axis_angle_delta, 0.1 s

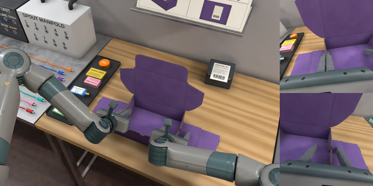R 662 -101 880, 79 2 -61, 2 -100 0, 78. L 657 123 899, 83 2 -55, 2 -100 0, 2. Base. Camera 58 -248 1785, 60 31 -74, 44 -90 -2

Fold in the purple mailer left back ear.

right position: 0.2 -0.6 -0.1; rotation: -0.03 0.84 0.54 0.9; gripper: 3.8
left position: 0.2 0.0 -0.7; rotation: -0.19 0.96 -0.21 1.4; gripper: 0.2
base: 0.0 0.0 0.0
